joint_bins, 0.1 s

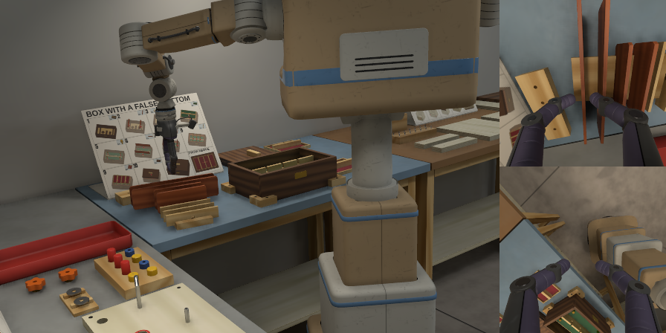R joints 116 35 -115 133 -69 9 15, 291 -236 1073, 0 0 -100, -99 16 0, 34, tips 0 -25 146, 0 25 147. L joints 63 76 -83 89 -70 -7 121, 298 531 925, 0 0 -100, -95 -32 0, 19, tips 0 18 146, 0 -18 147. Torso joints 631. Base. Camera -1376 326 1381, 96 -2 -27, -4 -100 -7

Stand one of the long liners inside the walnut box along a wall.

128 128 128 128 128 128 128 69 128 128 128 128 128 128 125 126 127 124 132 128 126 7 128 124 126 128 134 126 128 128 128 128
